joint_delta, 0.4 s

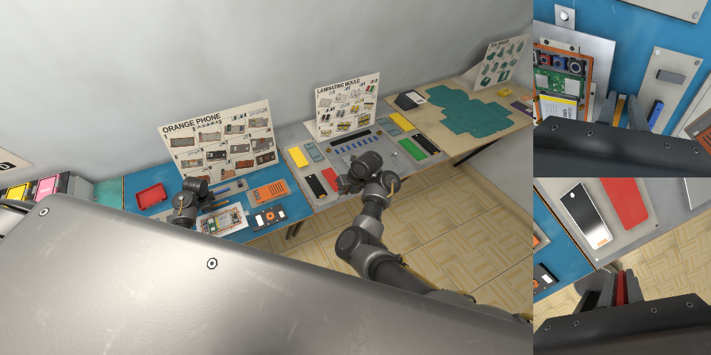R joints 26 -10 22 76 -68 -110 -150, 532 -211 141, 0 0 -100, 36 -93 0, 16. L joints -3 0 24 90 -21 -87 -55, 364 369 12, 0 0 -100, 80 61 0, 22. Torso joints 945. Base. Camera 116 18 841, 50 13 -86, 26 -97 0

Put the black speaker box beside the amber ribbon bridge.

R500500500500500500500485 L501482518546490458490500 B500500500
